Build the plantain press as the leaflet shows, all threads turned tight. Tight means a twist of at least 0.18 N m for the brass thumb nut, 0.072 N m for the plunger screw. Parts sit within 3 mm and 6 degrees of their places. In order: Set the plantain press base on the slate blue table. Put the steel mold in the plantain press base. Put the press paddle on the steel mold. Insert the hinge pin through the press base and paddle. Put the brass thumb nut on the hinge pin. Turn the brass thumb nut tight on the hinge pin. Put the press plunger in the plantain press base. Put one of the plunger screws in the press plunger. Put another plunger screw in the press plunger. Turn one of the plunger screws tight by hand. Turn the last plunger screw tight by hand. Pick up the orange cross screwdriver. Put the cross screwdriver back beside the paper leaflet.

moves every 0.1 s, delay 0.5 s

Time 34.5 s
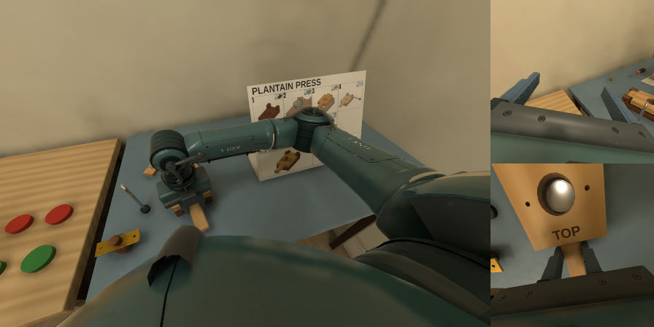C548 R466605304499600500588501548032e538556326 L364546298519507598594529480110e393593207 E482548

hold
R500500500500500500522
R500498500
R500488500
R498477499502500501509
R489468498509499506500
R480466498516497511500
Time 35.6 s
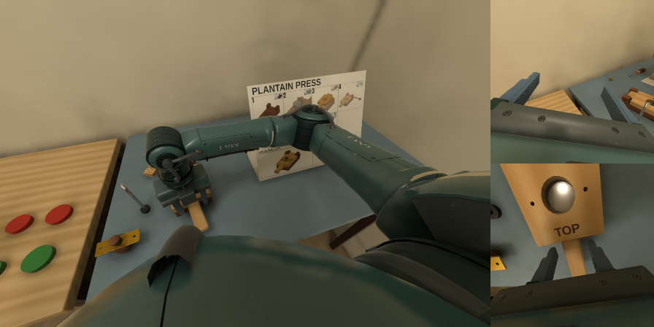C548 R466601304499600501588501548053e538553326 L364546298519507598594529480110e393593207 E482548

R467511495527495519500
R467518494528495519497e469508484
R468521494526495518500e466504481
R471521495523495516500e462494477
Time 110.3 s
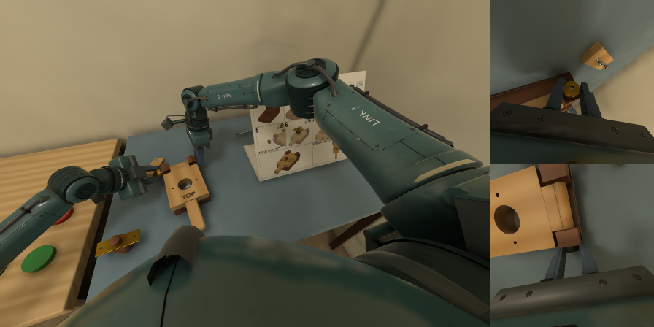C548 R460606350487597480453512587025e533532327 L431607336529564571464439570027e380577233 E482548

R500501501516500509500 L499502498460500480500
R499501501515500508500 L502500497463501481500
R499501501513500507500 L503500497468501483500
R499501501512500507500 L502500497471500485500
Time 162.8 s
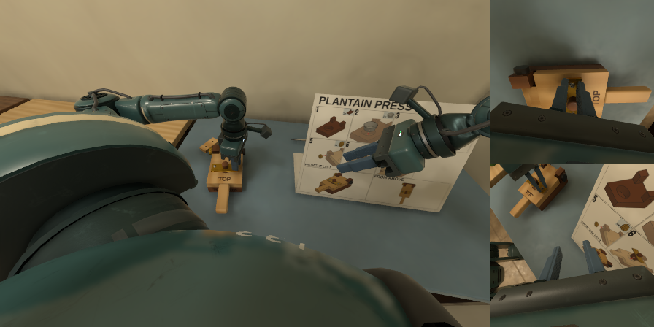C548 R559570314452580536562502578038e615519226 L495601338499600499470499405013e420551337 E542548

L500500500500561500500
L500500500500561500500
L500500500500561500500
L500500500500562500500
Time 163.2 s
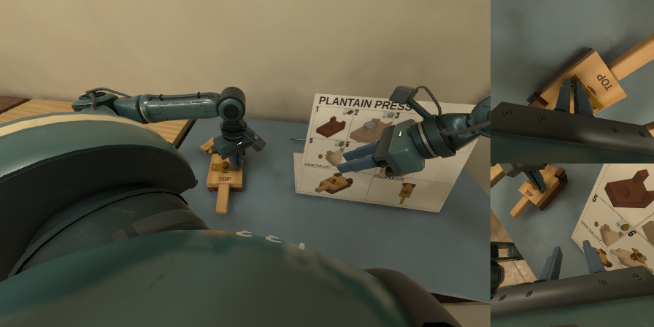C548 R559570314452580536562502578038e615519226 L495601338500600499412499452008e419550337 E542548

L500500500501562500500e500496501
L500500500501562500500
L500500500500561500500
L500500500500561500500
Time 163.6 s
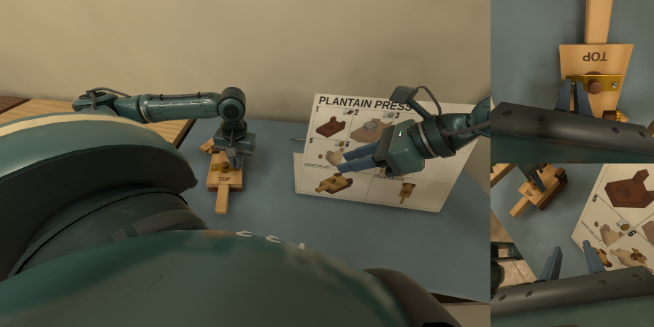C548 R559570314452580536562502578038e615519226 L495601338500600498407501538008e420550337 E542548

L500500500500562500500
L500500501500562500500
L500500501500562500500
L500500500500562500500
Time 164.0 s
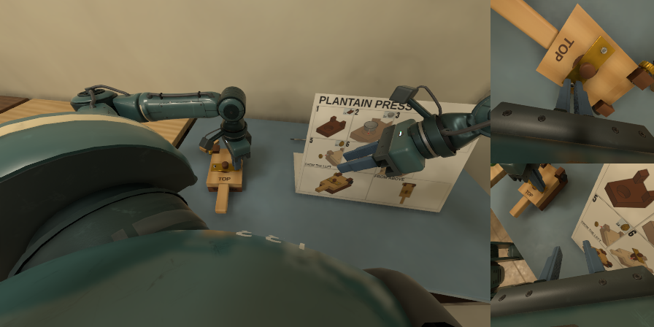C548 R559570314452580536562502578038e615519226 L495601338500600499472501596008e420549337 E542548

L500500500500561500500
L500500500500561500500
L500500500500562499500
L500500500500563499500
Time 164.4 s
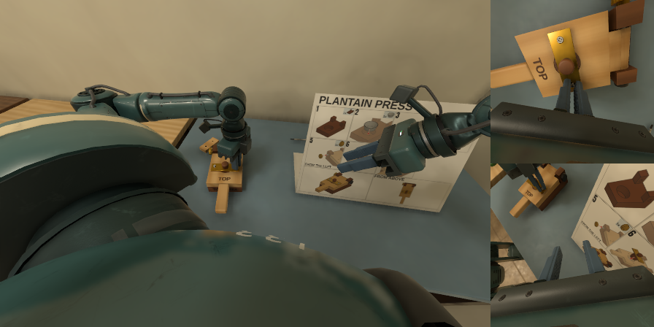C548 R559570314452580536562502578038e615519226 L495601338500600498557501582008e420548337 E542548

L500500500500562500500
L500500500501561500500e501495501
L500500500500562500500
L500500500500553500510
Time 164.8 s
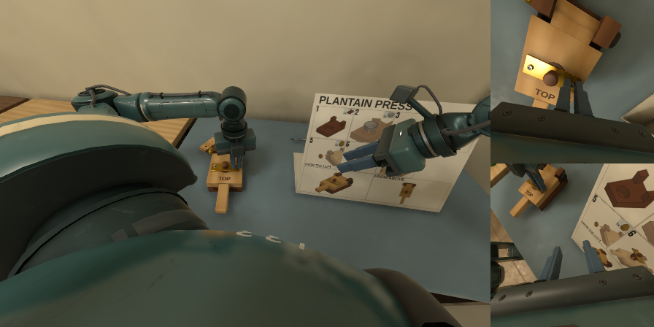C548 R559570314452580536562502578038e615519226 L495601338499600498600501508008e420549337 E542548

L500500500500512500508
L500500500500467499500
L500500500500443500500
L500500500500439500500
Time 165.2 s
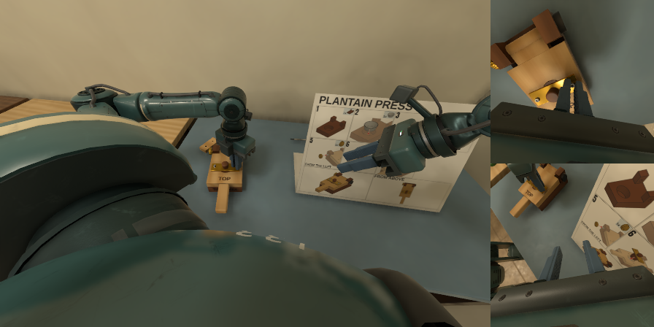C548 R559570314452580536562502578038e615519226 L495601338500600499560499420008e420547337 E542548

L501500500500438500500
L500500500500438500500
L500500500500438500500
L500500500500439500500
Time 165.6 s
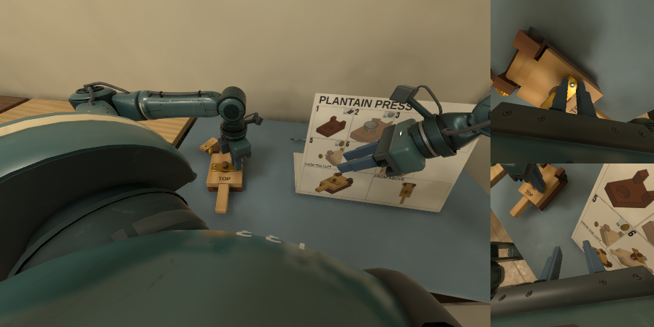C548 R559570314452580536562502578038e615519226 L495601338500600499560499420016e419547337 E542548

L500499500500439500500
L500500500500438500500
L500500500500438500500
L500500500500439500500
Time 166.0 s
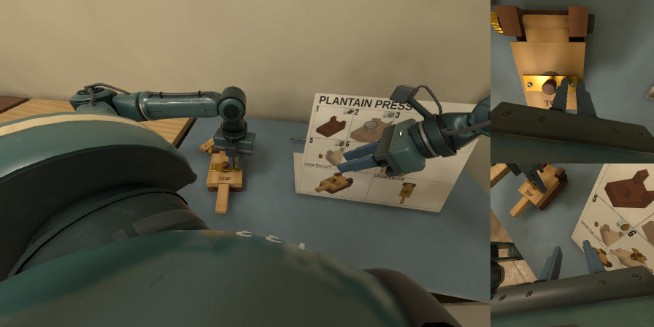C548 R559570314452580536562502578038e615519226 L495601338500600499599500486016e420548337 E542548

L500500500500438500500
L500500500499438500500
L500500500499438500500e499498500
L500500500500439500500
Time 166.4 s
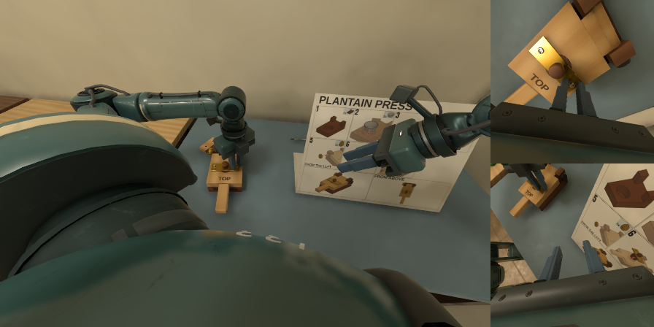C548 R559570314452580536562502578038e615519226 L495601338500600499573501568016e420548337 E542548

L500500500500438500500
L500500500500438500500
L500500500500438500500
L500500500500439500500
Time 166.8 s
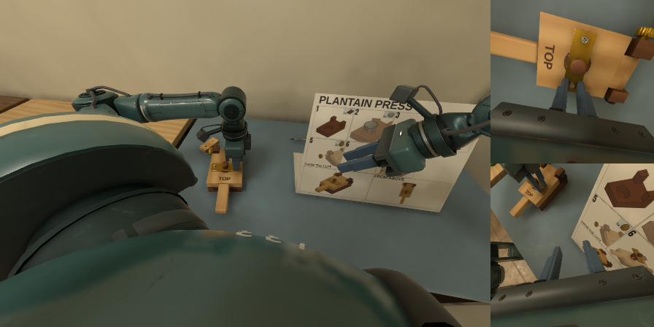C548 R559570314452580536562502578038e615519226 L495601338500600499492501600016e420549337 E542548

L500500500500438500500
L500500500500438500500
L500500500500439500500
L500500500500439500500
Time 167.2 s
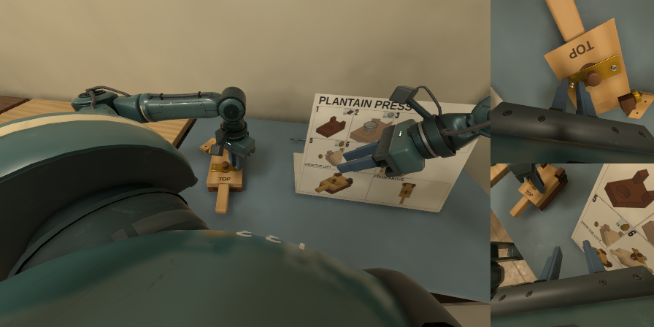C548 R559570314452580536562502578038e615519226 L495601338500600499418501557016e420549337 E542548

L500500500500438500500e499499500
L500500500500442500500
L500499500500463500500
L500500500500486500500
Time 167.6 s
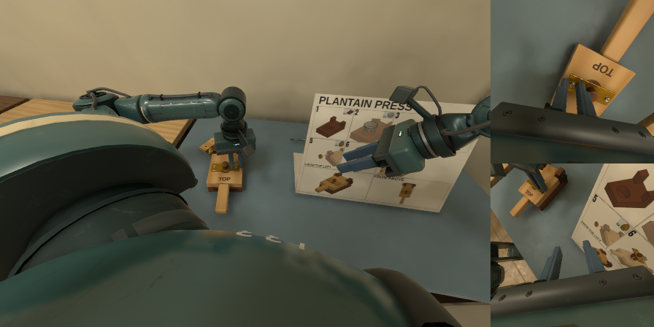C548 R559570314452580536562502578038e615519226 L495601338500600499408499462016e420550337 E542548

L500500500
hold
L500500500500505500484
L500500500500525500500
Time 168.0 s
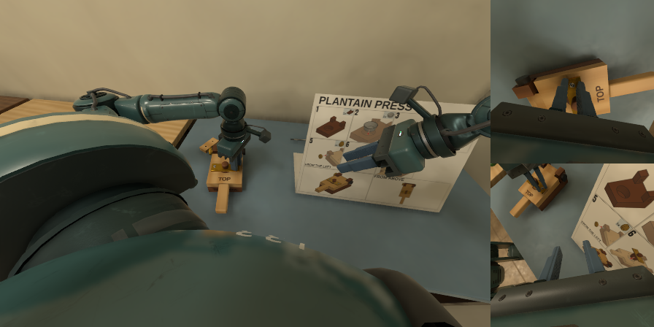C548 R559570314452580536562502578038e615519226 L495601338500600499460499408016e420550337 E542548

L500500499500547500500
L500500499500559500500
L500500500500562500500
L500500500500561500500
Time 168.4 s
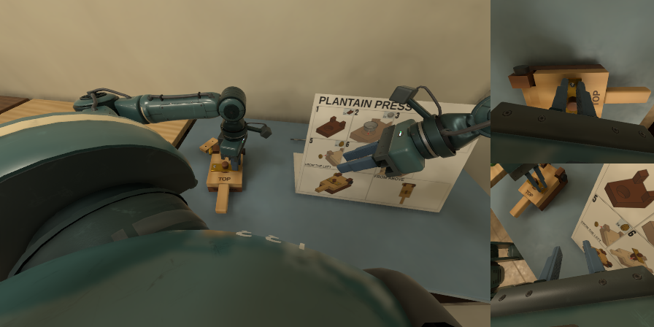C548 R559570314452580536562502578038e615519226 L495601338500600499472499404016e420550337 E542548

L500500500500562500500
L500500500500562500500
L500500500500562500500
L500500500500561500500
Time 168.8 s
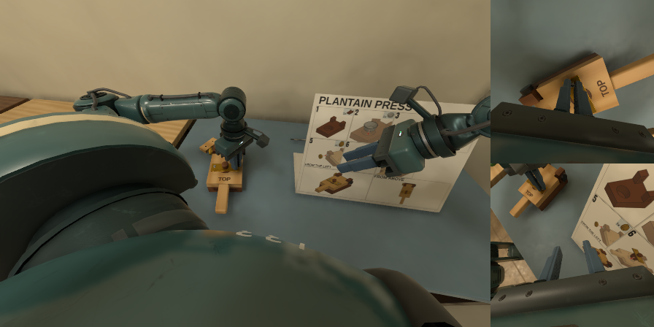C548 R559570314452580536562502578038e615519226 L495601338500600499424499435008e420550337 E542548

L500500500500562500500
L500500500500562500500e500495501
L500500500500561500500
L500500500500561500500
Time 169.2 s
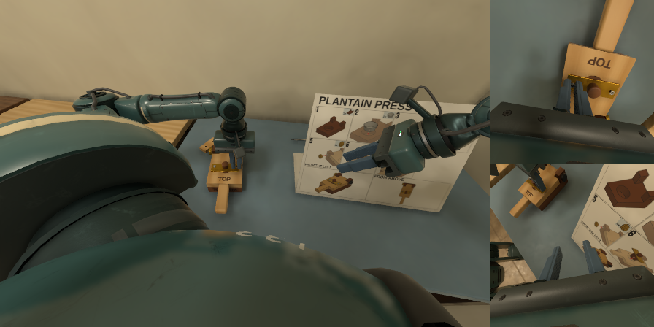C548 R559570314452580536562502578038e615519226 L495601338500600499404500528008e420550337 E542548

L500500500500562500500
L500500500500562500500
L500500500500562500500
L500500500500562500500
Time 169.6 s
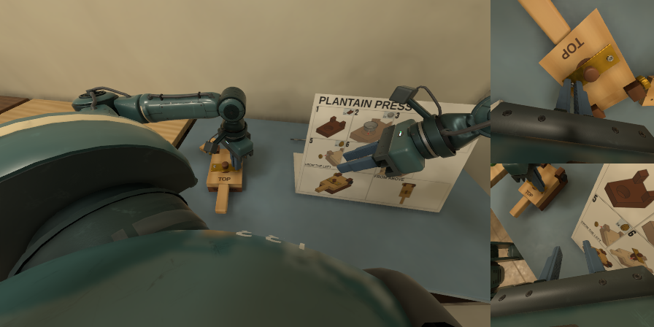C548 R559570314452580536562502578038e615519226 L495601338500600499462501592008e420548337 E542548

L500500500500562500500
L500500500500562500500
L500500500500562500500
L500500500500562500500
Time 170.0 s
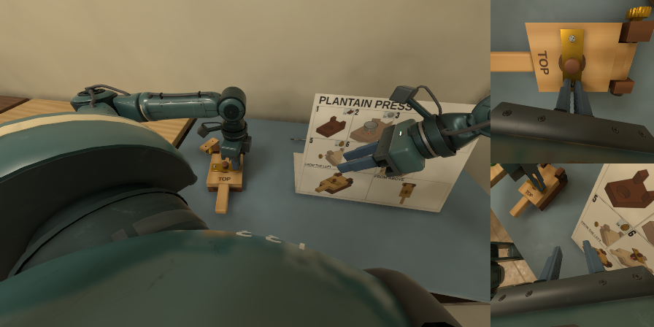C548 R559570314452580536562502578038e615519226 L495601338500600499537501593008e420548337 E542548

L500500500500562500500
L500500500500561500500
L500500500500561500500
L500500500500561500500
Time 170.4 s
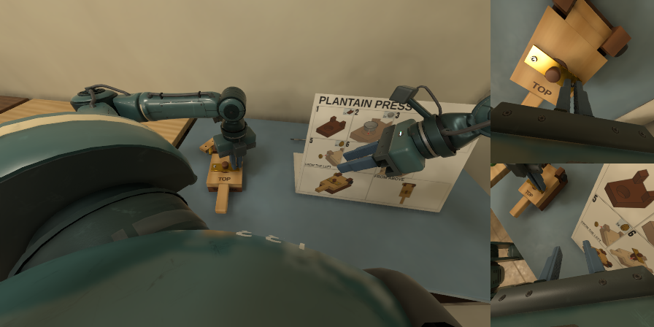C548 R559570314452580536562502578038e615519226 L495601338500600499596501529008e420548337 E542548

L500500500500554500510
L500500500500513500508
L500500500500468500500e499498500
L500500500500443500500
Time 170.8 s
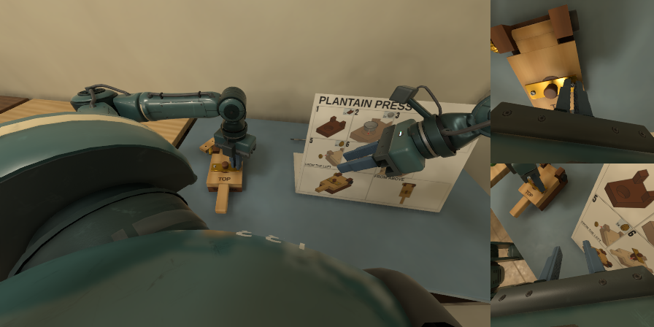C548 R559570314452580536562502578038e615519226 L495601338500600499582500443008e420548337 E542548

L500500500500438500500
L500500500500439500500
L500500500500438500500
L500500500500438500500
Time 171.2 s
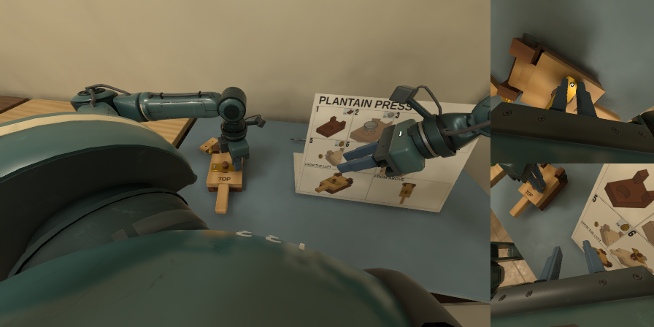C548 R559570314452580536562502578038e615519226 L495601338499600499535499406018e420548337 E542548

L500500500500438500500
L500500500500438500500
L500500500500438500500
L500500500500439500500e501497501
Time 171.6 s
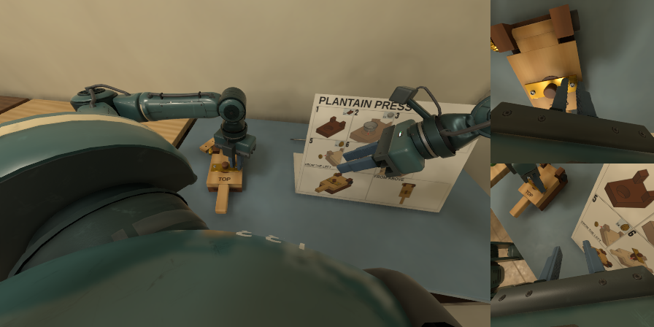C548 R559570314452580536562502578038e615519226 L495601338500600499593500464016e420548337 E542548

L500500500500439500500
L500500500500438500500
L500500500499438500500
L500500500500439500500
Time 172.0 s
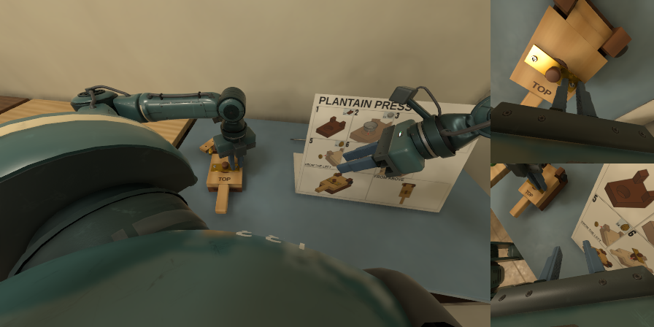C548 R559570314452580536562502578038e615519226 L495601338500600499586501550016e420549337 E542548

L500500500500439500500
L500500500500438500500
L500500500500439500500
L500500500500439500500
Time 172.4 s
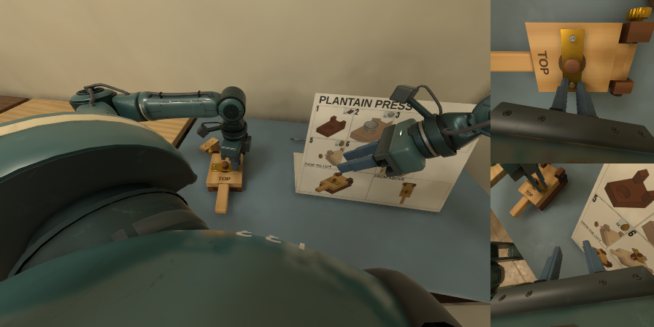C548 R559570314452580536562502578038e615519226 L495601338500600499504501600016e420548337 E542548

L500500500500438500500
L500500500500438500500
L500500500500439500500
L501500500500439500500
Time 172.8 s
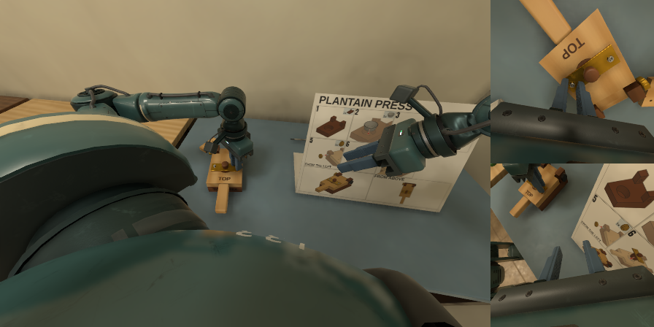C548 R559570314452580536562502578038e615519226 L495601338500600499433501574016e420549337 E542548

L500500500500438500500
L500500500500438500500
L500500500500442500500e499497500
L500500500500463500500
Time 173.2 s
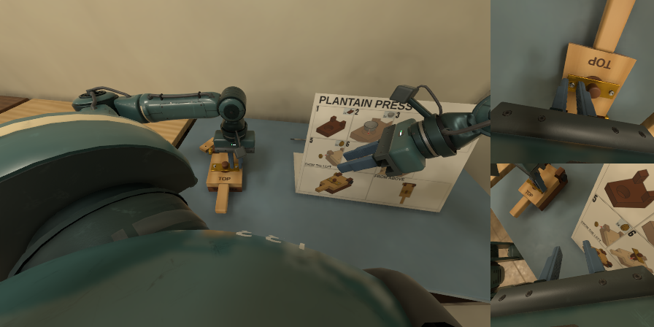C548 R559570314452580536562502578038e615519226 L495601338499600499400499494016e420550337 E542548

L500500500500485500500
L500500500
hold
L500500500500505500484
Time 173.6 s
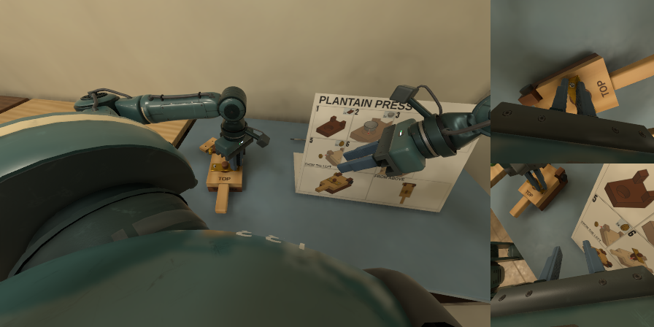C548 R559570314452580536562502578038e615519226 L495601338499600499442498419016e420551337 E542548

L500500500500525499500
L500500500500547499500
L500499500501559500500
L500499500501561500500
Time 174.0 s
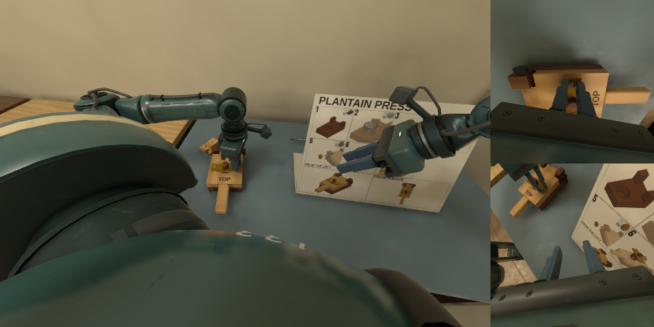C548 R559570314452580536562502578038e615519226 L495601338499600498472498404016e420550337 E542548

L500499499500562500500
L500500499500562500500
L500500500500562500500
L500499500500562500500
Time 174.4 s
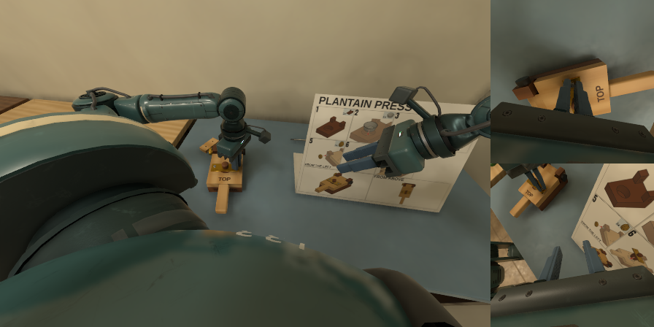C548 R559570314452580536562502578038e615519226 L495601338500600498441499420008e420550337 E542548

L500499500500562500500
L500500500500561500500
L500500500500561500500
L500499500500562500500
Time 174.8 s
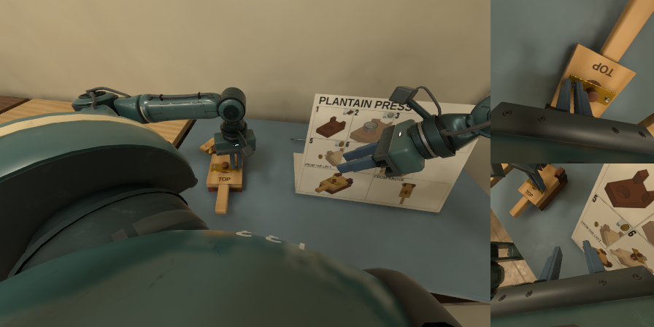C548 R559570314452580536562502578038e615519226 L495601337500600499400500495007e420550337 E542548

L500499500500562500500
L500500500500562500500
L500500500501562500500
L500499500501563500500
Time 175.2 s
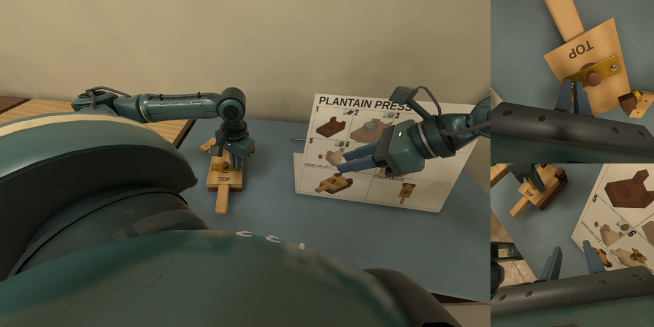C548 R559570314452580536562502578038e615519226 L495601337500600499442501581007e419549337 E542548

L500499500500563500500
L500500500500561500500
L500500499500561500500e500496501
L500499499500561500500
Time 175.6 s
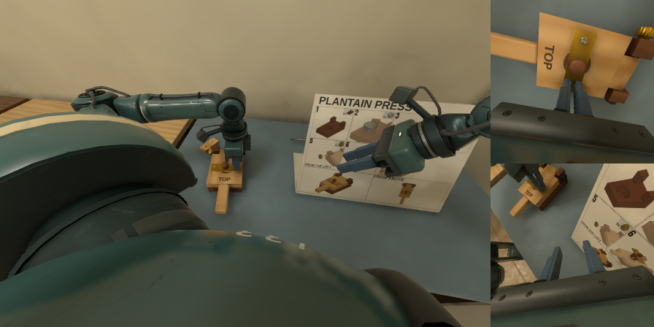C548 R559570314452580536562502578038e615519226 L495601338500600498527502596007e419549337 E542548

L500499499500562500500
L500500500500562500500
L500500500500561500500
L500500500500561500500
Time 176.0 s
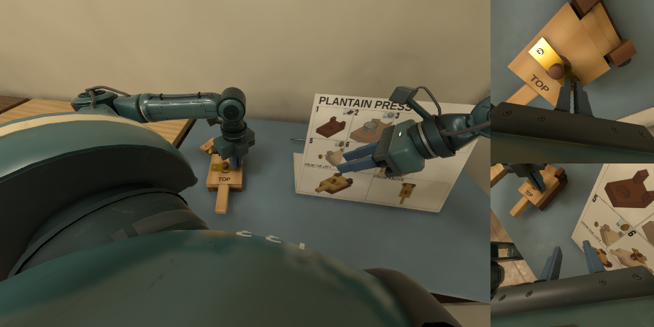C548 R559570314452580536562502578038e615519226 L495601338500600499587501549007e419549337 E542548

L500500500500562500500
L500500500500554500510
L500499500500513500508
L500499500500470500500
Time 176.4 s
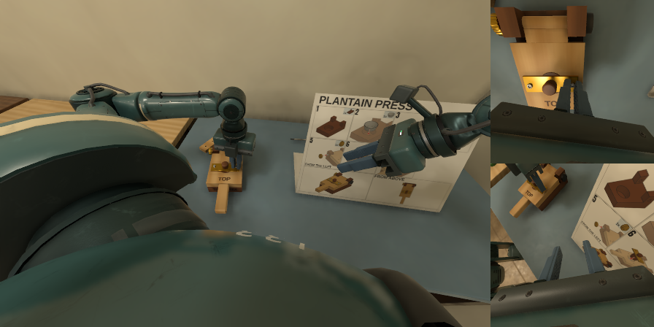C548 R559570314452580536562502578038e615519226 L495601337500600499593500462007e420548337 E542548

L500500500500446500500
L500500500500442500500
L500500500500442500500
L500500500500441500500
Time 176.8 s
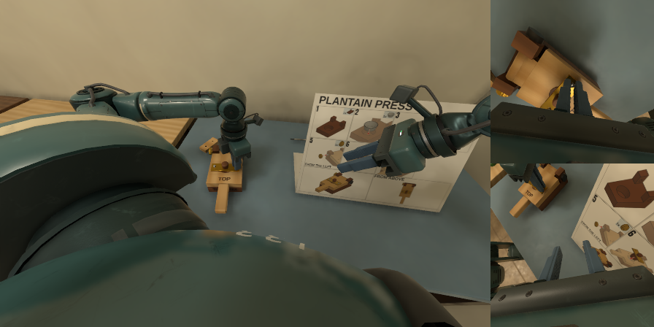C548 R559570314452580536562502578038e615519226 L495601338500600499529499404012e420548337 E542548

L500500500500441500500e499498500
L500500500500442500500
L500500500500442500500
L500500500500441500500
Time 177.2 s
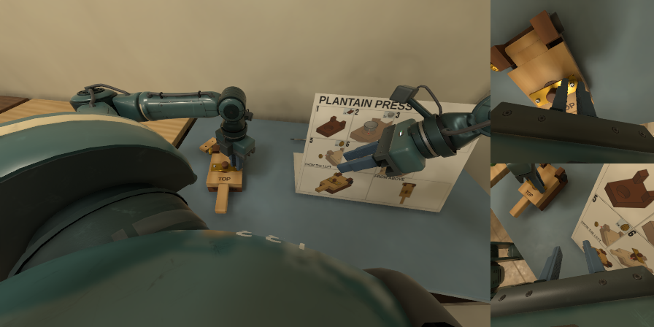C548 R559570314452580536562502578038e615519226 L495601338500600499580499441015e420548337 E542548

L500500500500441500500
L500500500500446500500
L500500500500465500500
L500500500500487500500
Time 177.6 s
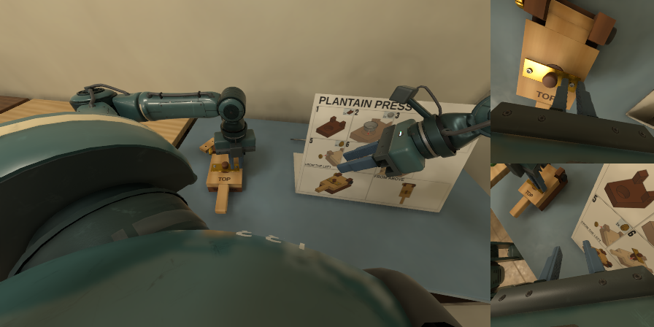C548 R559570314452580536562502578038e615519226 L495601338500600499598500521015e420548337 E542548

hold
hold
L500500499499523500484
L499500499499546500500
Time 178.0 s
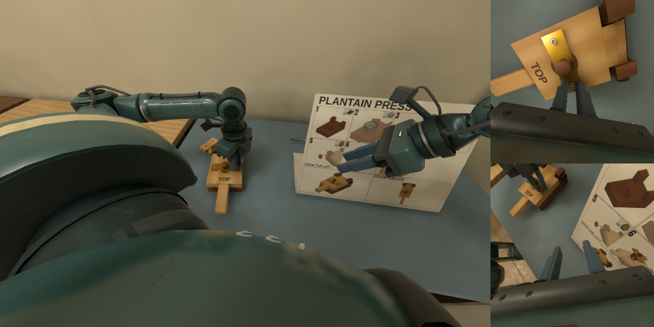C548 R559570314452580536562502578038e615519226 L495601338500600499544501590015e420549337 E542548

L499500500500558500500
L499500500500557500500
L500500500500558500500
L500500500500557500500
